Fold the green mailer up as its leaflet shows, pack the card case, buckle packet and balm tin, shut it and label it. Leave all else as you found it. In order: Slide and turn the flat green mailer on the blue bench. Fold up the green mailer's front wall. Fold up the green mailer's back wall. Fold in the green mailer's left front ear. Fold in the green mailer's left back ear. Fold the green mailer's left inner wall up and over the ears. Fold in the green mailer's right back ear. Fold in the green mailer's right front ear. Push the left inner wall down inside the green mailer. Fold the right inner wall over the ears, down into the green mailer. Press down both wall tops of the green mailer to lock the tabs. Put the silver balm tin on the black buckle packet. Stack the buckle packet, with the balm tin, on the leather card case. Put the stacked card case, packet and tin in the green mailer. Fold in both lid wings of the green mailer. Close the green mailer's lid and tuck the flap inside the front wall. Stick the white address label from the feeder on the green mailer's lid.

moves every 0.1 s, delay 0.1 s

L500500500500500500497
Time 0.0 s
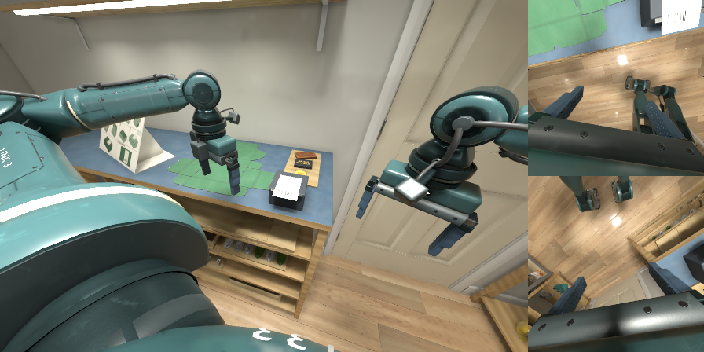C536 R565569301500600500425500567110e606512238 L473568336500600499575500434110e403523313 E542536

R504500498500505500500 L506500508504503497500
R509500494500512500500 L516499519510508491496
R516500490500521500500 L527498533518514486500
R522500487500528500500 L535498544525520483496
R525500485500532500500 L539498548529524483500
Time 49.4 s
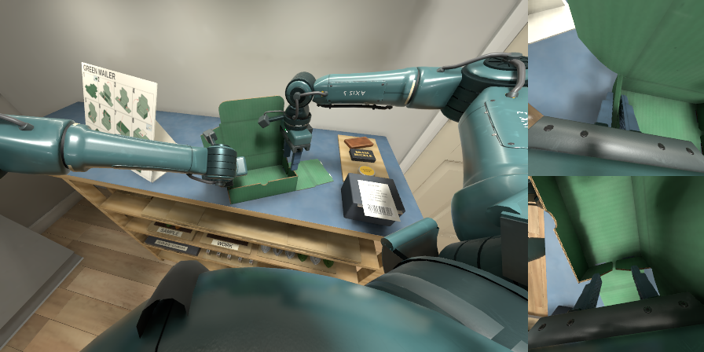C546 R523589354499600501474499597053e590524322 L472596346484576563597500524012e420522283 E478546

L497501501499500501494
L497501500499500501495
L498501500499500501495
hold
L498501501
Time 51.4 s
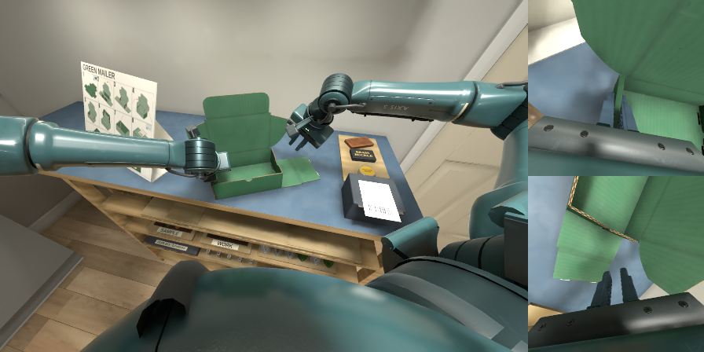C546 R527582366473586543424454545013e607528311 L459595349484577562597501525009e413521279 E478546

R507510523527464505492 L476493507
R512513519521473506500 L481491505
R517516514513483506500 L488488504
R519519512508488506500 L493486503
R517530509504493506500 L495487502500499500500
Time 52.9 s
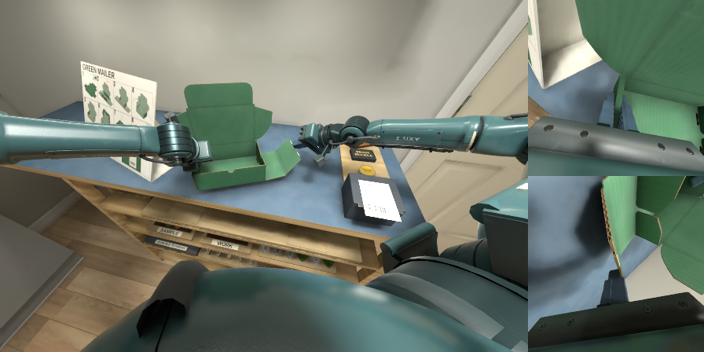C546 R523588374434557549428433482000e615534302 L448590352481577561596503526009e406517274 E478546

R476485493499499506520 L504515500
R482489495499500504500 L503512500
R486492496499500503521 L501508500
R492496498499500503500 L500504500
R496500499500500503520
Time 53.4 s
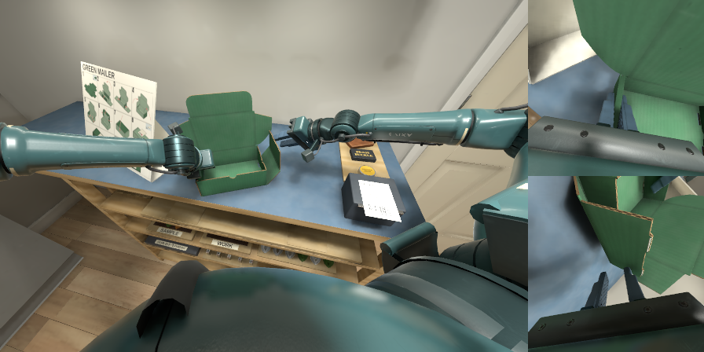C546 R513582372430553548434427483033e612533306 L449596352484577562597500526008e406522275 E478546

R494502499500500503500
R489502497499500503519
R484502496
R480504495500500499500
R476509493503500490500
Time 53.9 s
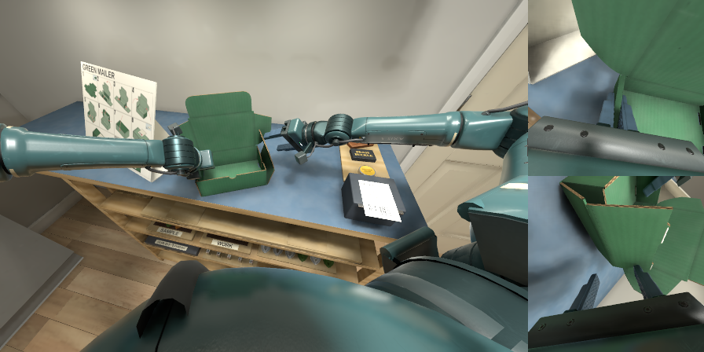C546 R508583370428550547437424484061e610534308 L449596352483577562597500525008e406522275 E478546

R474513492505499480494
R476515493507500470500
R481517495509500463490e452483534
R488519497510500462500e444482532 L500500500
R494519499509500464494
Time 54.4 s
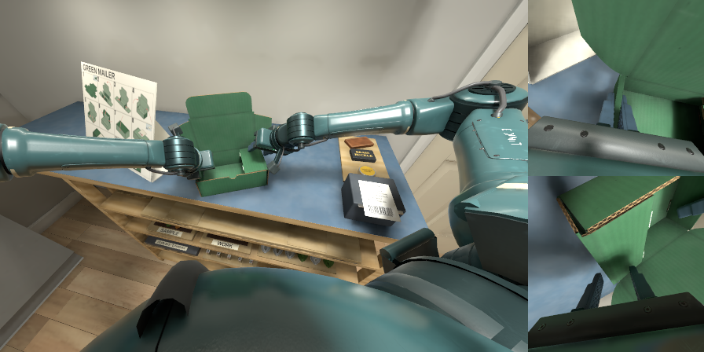C546 R496590367456571555410463476047e594533321 L449597352483577562597501525008e406522275 E478546

R500518500506500472500
R502512500504500482500
R504508501503500488497
R504505501503500488495
R506504502503500485500
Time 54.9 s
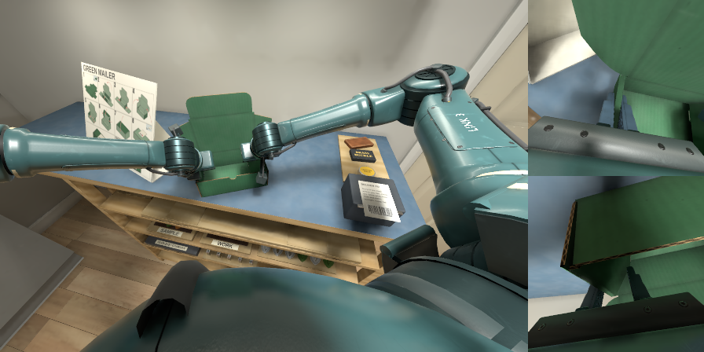C546 R495596367485576563403502474037e575529329 L449597352483577562597500525008e406522275 E478546

R506503502504500483487
R506502502503500488500
R505501501501500496481
R507502501
R506502501499501501490
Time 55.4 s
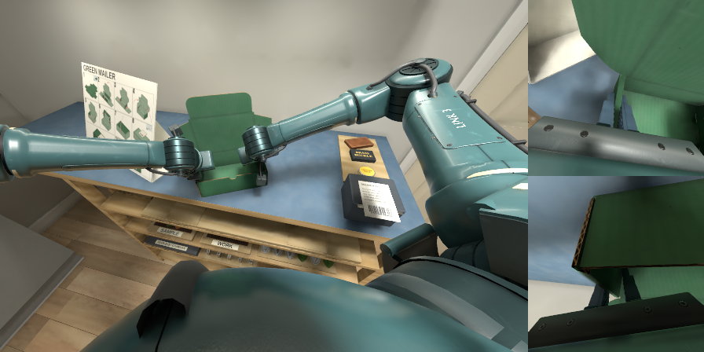C546 R498596368497575566405519475016e568527330 L449597352483577562597500525008e406522275 E478546

R503503501498501507492
R503503501496501512493
R503503501496500512493
R503503501497500508494
R502502501499501503495
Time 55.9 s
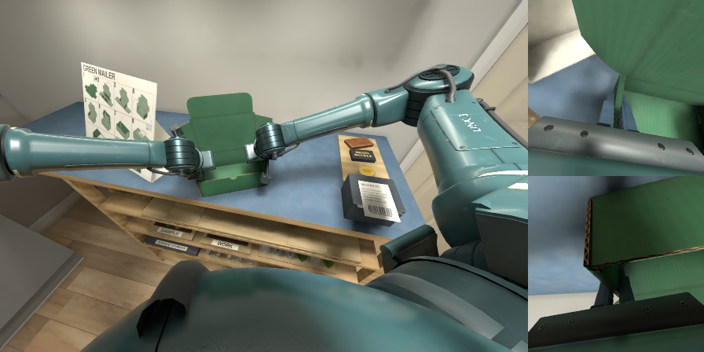C546 R498597368485576563403502474009e576529329 L449597352483577562597500525008e406522275 E478546

R502502500499500501495
hold
hold
hold
R502506500500500500508 L497504501500500500508
R502510500 L498508501
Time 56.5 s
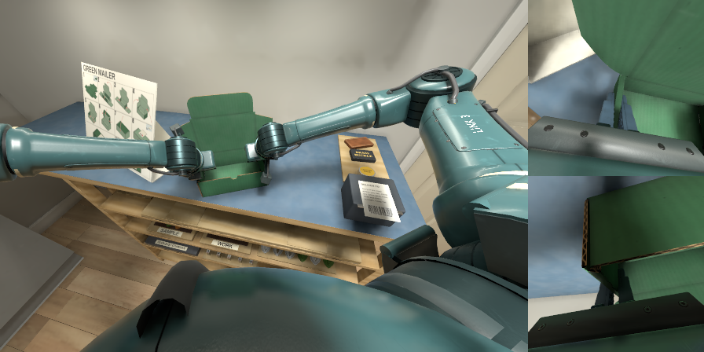C546 R499597368484576563403500475009e578529328 L449597352483577562597500525008e407522276 E478546

R503516500 L498514501500501500500
R503522500499500500500 L498520502
R503525500 L498525502
R503525501 L499524501
R503522501499500499508 L499521500
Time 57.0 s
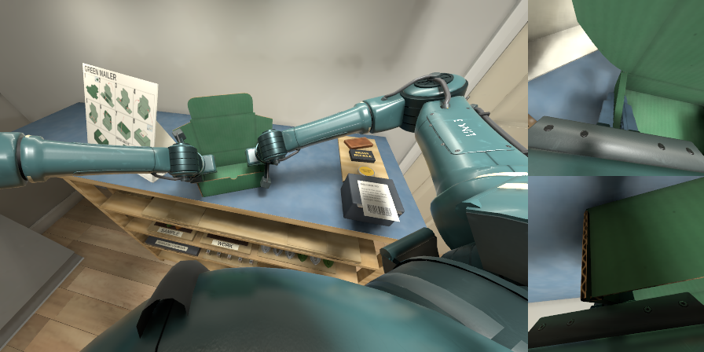C546 R498601369484576563403500476010e577532330 L449601354484576563597500525009e407525277 E478546

L499520500498501500500
L499518501499501501508
hold
hold
hold
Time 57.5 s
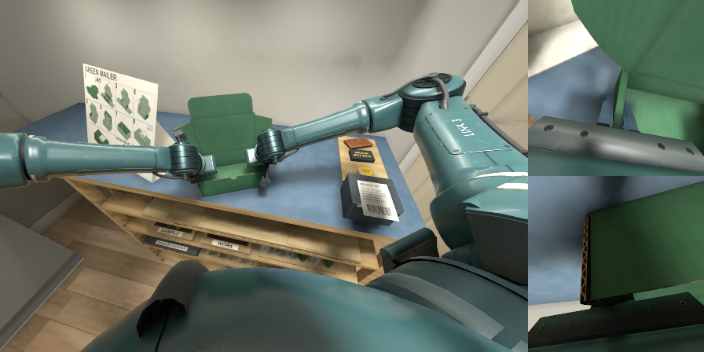C546 R498601368485578561403500476010e576532330 L449602354484578561597500525010e407526278 E478546

hold
R503520503503500498500 L498518502501501503500
R504521503503500495510 L498521502500501506510
R505523503504499493506e490506503 L497523502500501508506
R504524503504500493500e488506504 L497524501500500508500e513508508
R504524503504500495500 L498524502501500506500
hold
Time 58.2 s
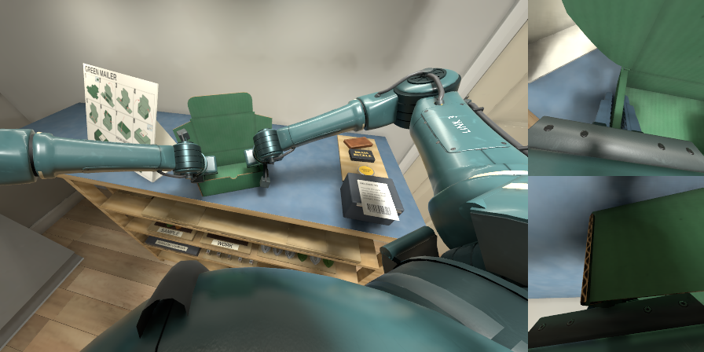C546 R499601369491578562403508475016e573530331 L448602354479578559597508524016e410524280 E478546

hold
hold
hold
hold
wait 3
R502516503503501502503 L499516503503499500503
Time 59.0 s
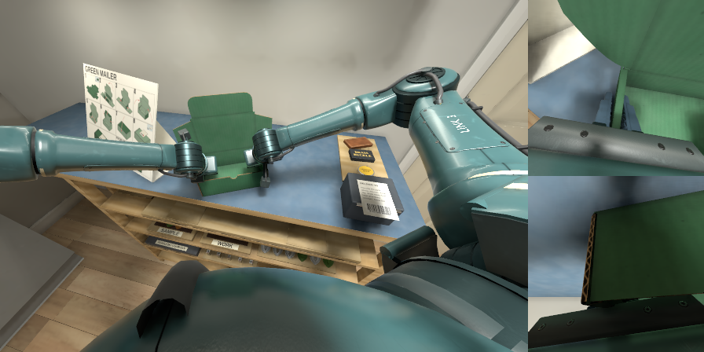C546 R499601369491578562404509475016e573530331 L448602354479578559597509523016e410524280 E478546

R501510503502501505506 L500509503504499497506
R501503503503501506500 L500501503505499496500
R500497503503501507500 L500495504506499496500
R501496503 L500494503
L500497502503500499500
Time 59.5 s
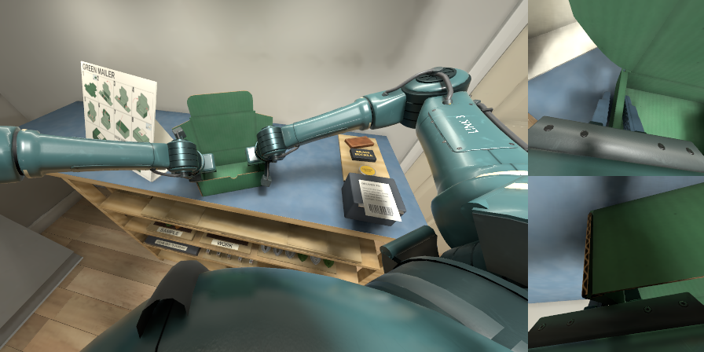C546 R499600367486578560403501476022e576530329 L449600353484578561597501524022e408523276 E478546

hold
R499501500 L500501500
hold
hold
L500501499
R499501499 L500501498
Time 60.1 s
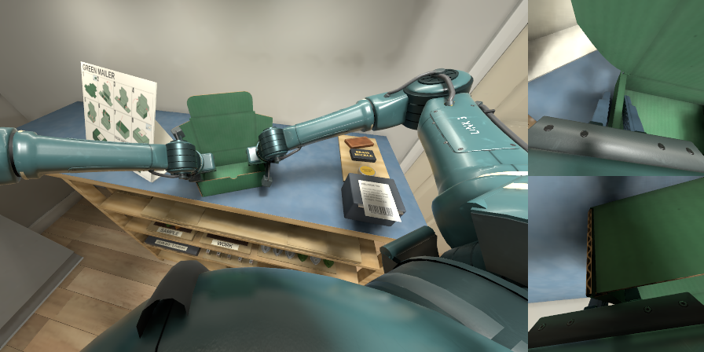C546 R499600368485577562403500475022e577530328 L449600353484577562597500524022e407523276 E478546

hold
R500501500
hold
hold
R501490496 L501490497
R502477492500500500503 L502477493500500500503
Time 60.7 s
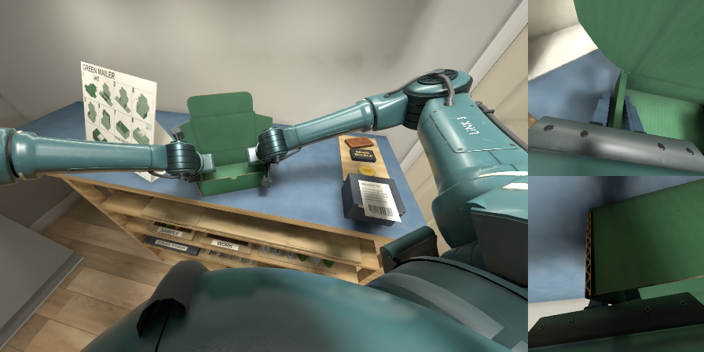C546 R499600367485577562403500475022e577530328 L449599352484577562597500524022e407523276 E478546

R503464488 L503463488
R508460486500503501506 L502458485499497499500
R527472488497516503500 L492466484496486494500
R548489492493530506506e525494488 L480479482491474488505
R559499495492537507500 L474487482489467485500
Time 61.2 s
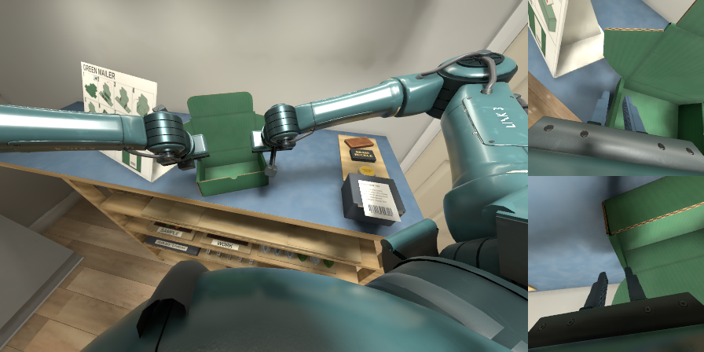C546 R507584361491578562401496490035e584524325 L448582345481580557593496537029e404513271 E478546

R560500494492538507507 L473487482488466484503
R560500494491538507500 L474487482488466484500
R560499494491538507507 L474487482489466485503e490497490
R561500494491539507500 L473487482489466485500e490496489
R560500494492539507506 L473486482489467484503
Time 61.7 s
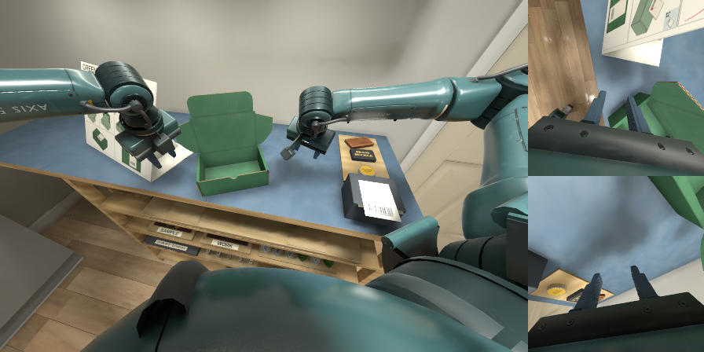C546 R539583358517587545418487556051e600525316 L434574335480595526551487585036e398511265 E478546

R560499494492539507500 L473486482488467484500
R559499494491538507507 L475487482489468485500
R560499494491538508500 L480491486491474489500
R559500494492537507505 L487494491494483493500
R556503494492535507500 L494497495497492496500
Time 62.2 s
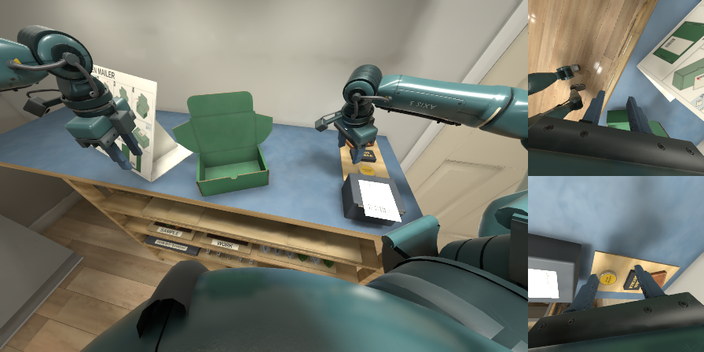C546 R570582355525596514476492597069e614530303 L422567327498600501497498600039e392511259 E478546

R550507495493532506500
R531515497496520503500
R511521499498507501500
R501516500
R500506500
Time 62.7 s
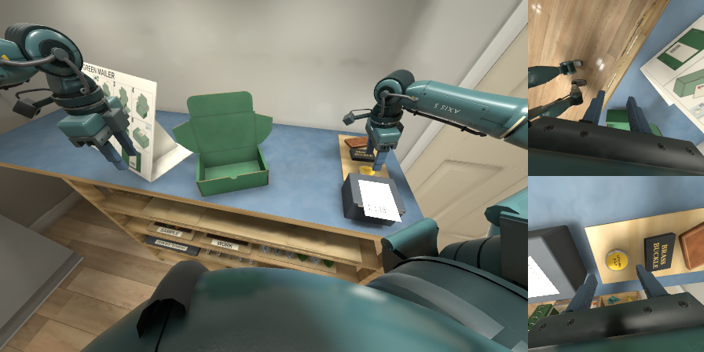C546 R588589353520598497514500599070e620533295 L421567326500600500493500600039e391511258 E478546

hold
hold
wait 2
R499499500 L500500501
L499499501
hold
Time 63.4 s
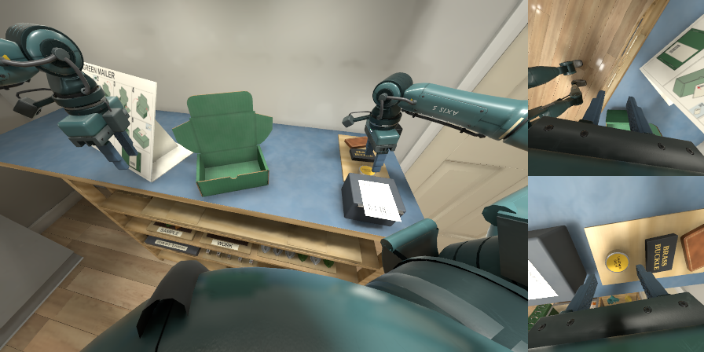C546 R587589353520598497514500599070e620534295 L421567326500600500493500600039e391511258 E478546

L500500500
hold
R500501501
R502507501
R503514501
R504522502
R504526502
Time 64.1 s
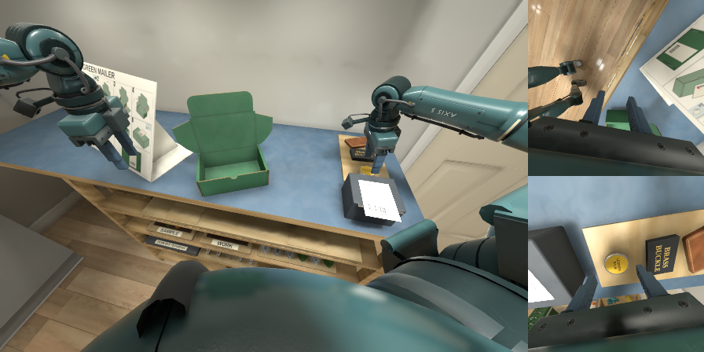C546 R588592354521598497514500599070e620534295 L421567326500600500493500600039e391511258 E478546

R503523501
R501515500
R500507500
hold
hold
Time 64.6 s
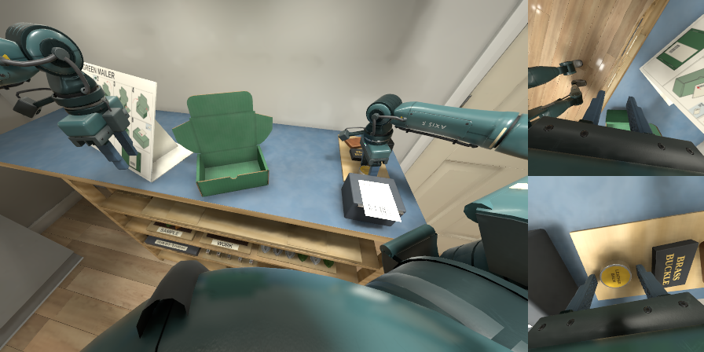C546 R589602354521598497514500599070e620535295 L421567326500600500493500600039e391511258 E478546

R500500500500500500473
hold
hold
hold
hold
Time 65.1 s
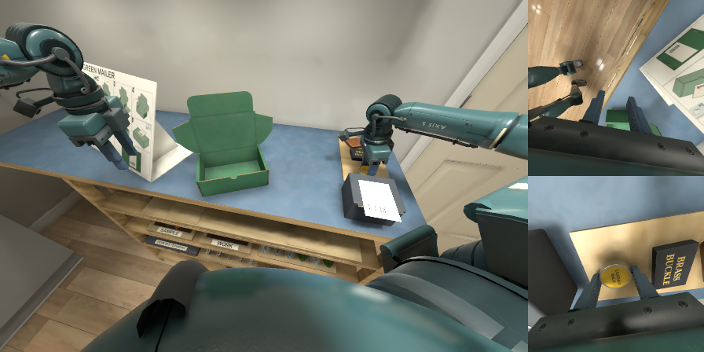C546 R589602354521598497514500599051e620535295 L421567326500600500493500600039e391511258 E478546

hold
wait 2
R500498500
R500489500
R500480503
R502480515e494493507
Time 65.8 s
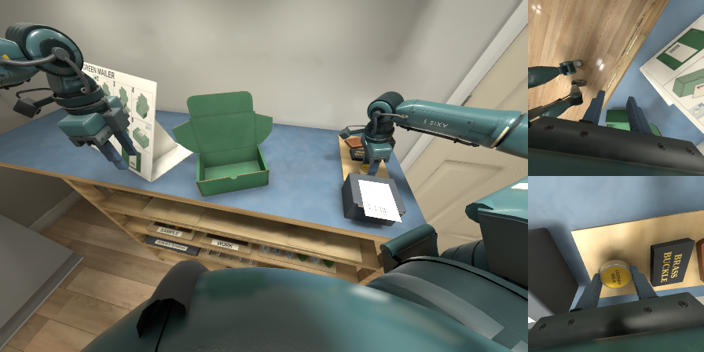C546 R589599354521598497514500599050e620535295 L421567326500600500493500600039e391511258 E478546

R506485529e487491518
R509492541e482490525
R509496544
R507498535
R505499524
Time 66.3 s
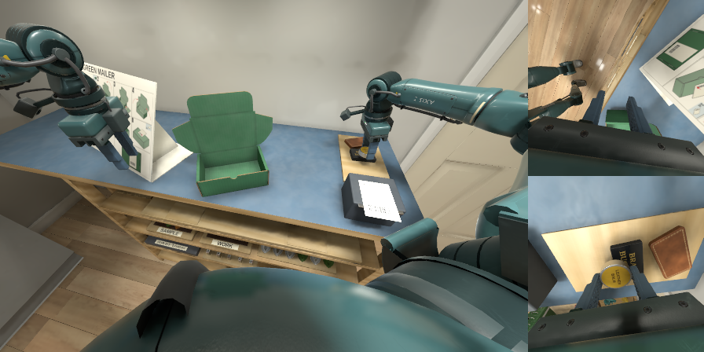C546 R593593372520598496514501599050e613531305 L421567326500600500493500600039e391511258 E478546

R502500512
hold
hold
hold
hold
hold
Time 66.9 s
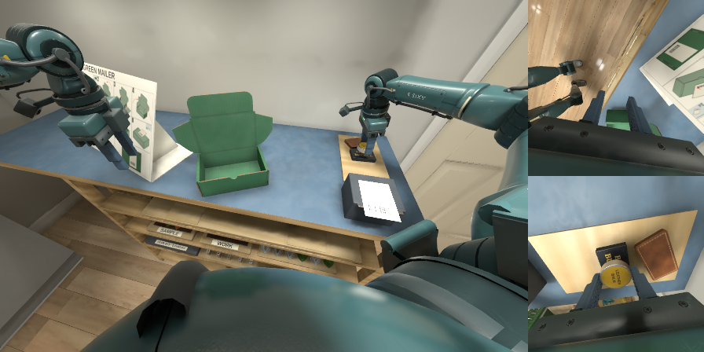C546 R593593376521598497514500599050e609530309 L421567326500600500493500600039e391511258 E478546

hold
R501500499
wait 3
R500502500
R501506500
R502509500500501500500
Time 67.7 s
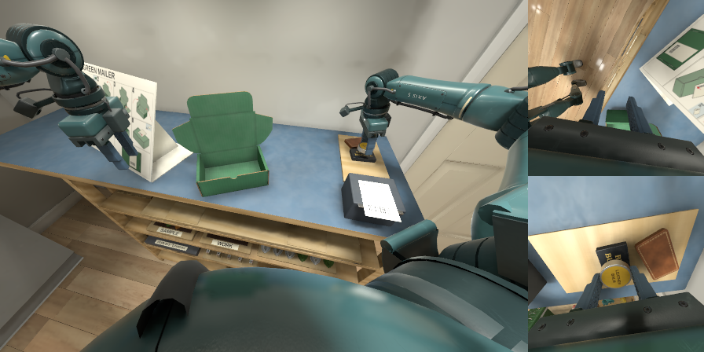C546 R594593376521598497514500599050e610530308 L421567326500600500493500600039e391511258 E478546

R503510500
R502509500501501500500
R502506500501501500512
R501503500
hold
